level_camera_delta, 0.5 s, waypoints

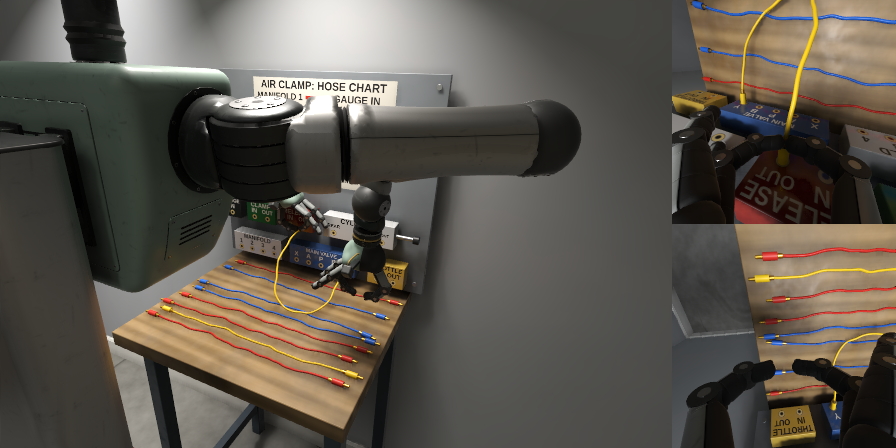R 68 458 711, -4 100 9, -92 -7 39, 17, tips 0 -18 129, 23 101 130, 0 16 130, -23 102 129. L -97 433 1025, 34 94 -6, -86 33 38, 0, tips 0 10 130, 23 -78 145, 0 -7 133, -23 -77 145. Base. Camera 604, 1 37 93, 100 -3 0

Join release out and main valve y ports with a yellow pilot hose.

R500500500500500500499t500500500i500501499m500501499r500500500 L500498498500500500519t500509499i500475484m500489497r500474484 B499500500
